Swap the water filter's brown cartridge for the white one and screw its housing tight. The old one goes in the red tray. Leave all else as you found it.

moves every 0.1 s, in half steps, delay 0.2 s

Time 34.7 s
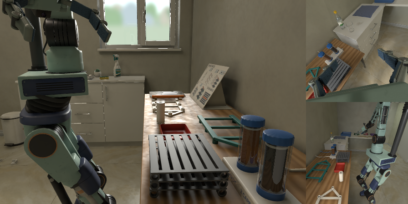C513 R461495351556566450432502426138e412394454

hold
B500498495
B499494482
B497488465
B495482449
B494478439
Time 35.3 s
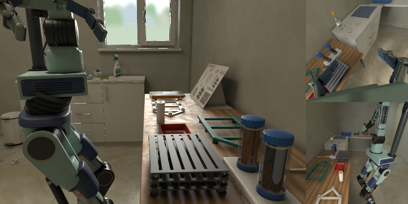C513 R458494347554566448430501429138e412394453

B494477435
B494478435
B495480441
B496483451
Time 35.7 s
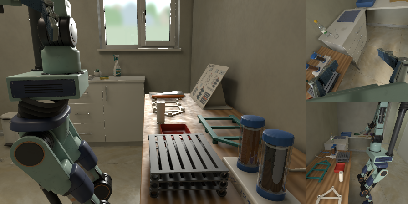C513 R438495329544566439418502443138e412394443

B497488466
B498495485
hold
hold
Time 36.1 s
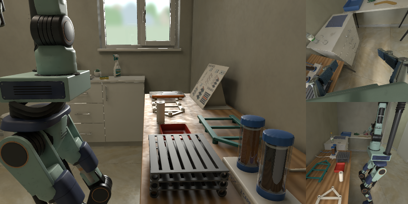C513 R421495319536566434411502454138e411394434

hold
hold
hold
R525502512502496503460
R553504523504494507460
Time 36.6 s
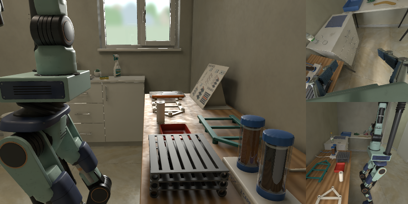C513 R422495320536566434411502454138e411394434

R577508533507490510460
R587512538509488511460
R592512542510486512460
R596512545510482512469
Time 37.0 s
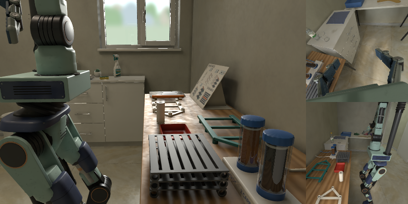C513 R432495324536569437413499450120e412394438

R599514545512480514500
R600514542513480513500
R597514542513480513500
R599516545513478516500
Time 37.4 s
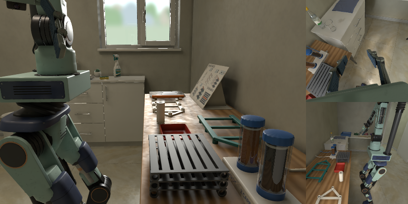C513 R453498333536577447421495439076e413394441

R599516545513478516500
R596516545512478514500
R595518543512476514500
R598518544510476515500
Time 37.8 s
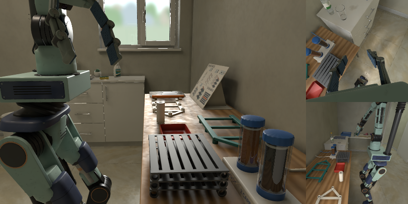C513 R477502344533586462433493426075e417395433

R600518542510476515500e525512429
R598518544510476515500e535516429
R590518539510476512500e550520445
R587520538510478512500e563522461
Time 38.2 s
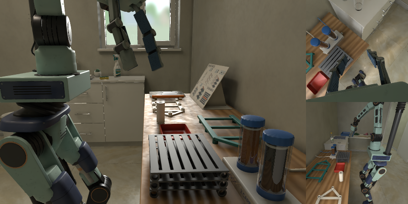C513 R496505352529592473447492416075e421396422

R588520540509478513500e570526464
R592522542507478514500e576532462
R597524542507476514500e581538463
R597524542508476512500e588544474
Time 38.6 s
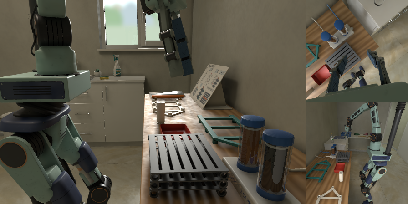C513 R515509361522596484463493408075e434401412

R597526542508478512500e595550492
R594528541506480513500e601556505
R595532543504480514500e600566506
R593534540504482514500
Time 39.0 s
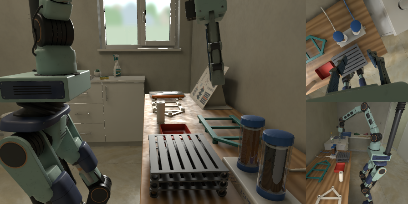C513 R536515369513599493480496402075e453411406

R580536534504484509500
R566536528504488507500
R549534520503490505500
R531534511502494503500
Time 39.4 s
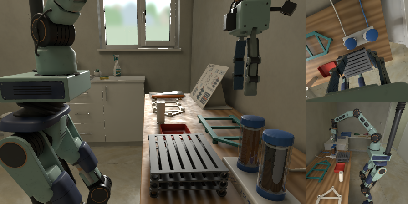C513 R557523379502600499495499400075e477431406

R513522506
hold
R500500500
hold
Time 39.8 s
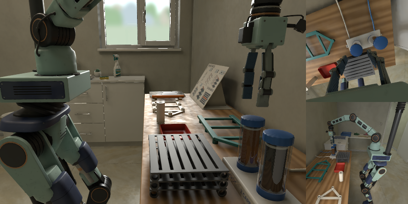C513 R563529381499600500499500400076e482438406

R500502500
R503518501500504500500
R504542499500512500500
R506560501500514500500
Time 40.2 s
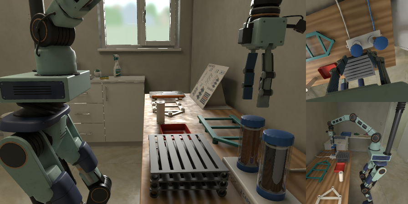C513 R563529381500600500499500400075e482437406

R503564501500512500500
R501558502
R500546500e513516508
R500526500499500498500e508506509
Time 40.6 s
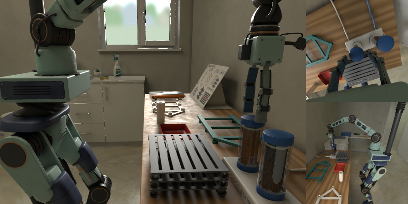C513 R564542381500600500489500401075e486444406

hold
R500502500
R500500500500500500466
R500500500
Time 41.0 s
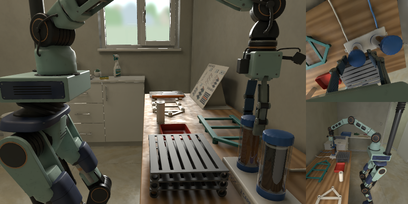C513 R564547381500600500489500401075e487444407

hold
hold
hold
hold
hold
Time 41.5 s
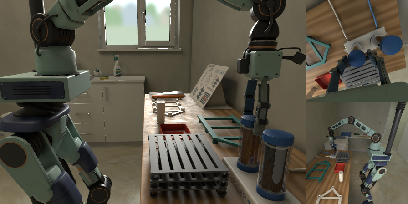C513 R564547381500600500489500401072e487444407

hold
hold
hold
R499500498500454500500
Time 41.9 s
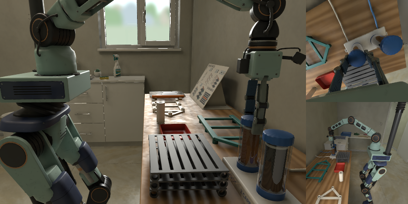C513 R564547382500600500489500401057e487444407

R499500498500406500500
R499500498502388499500
R501500497502386499500
R501500497502386499500e490508471
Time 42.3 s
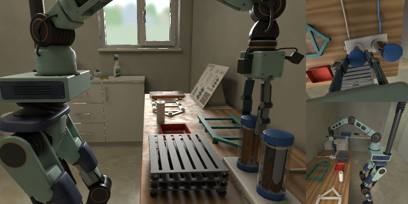C513 R564547382500600500533500405057e486445404

R501500497502388499500
R501500497502386499500
R502500496502388499500
R502500496502388499500e492512474
